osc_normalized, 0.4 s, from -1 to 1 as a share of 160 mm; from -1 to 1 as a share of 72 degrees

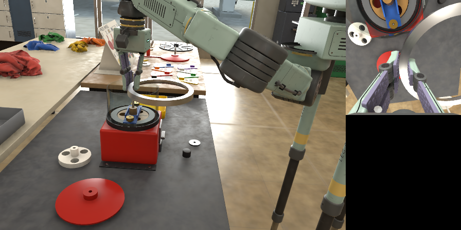R 695 42 297, 1 0 -100, -98 19 -1, 13. Base. Camera 568 794 554, 1 -91 -42, -100 -4 6

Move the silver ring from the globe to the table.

[-0.169, 0.251, -0.549, -0.004, 0.000, 0.020, 1.00, 0.000, 0.000, 0.000]
